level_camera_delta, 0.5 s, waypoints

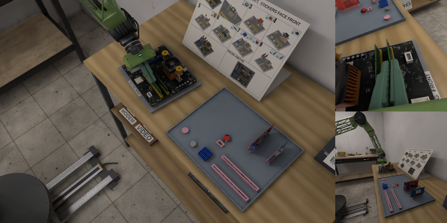R -111 799 629, 45 52 -72, -84 0 -54, 2. Base. Camera 850, -6 84 53, 100 8 0

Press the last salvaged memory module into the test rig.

R500513500500500500498 B500500500
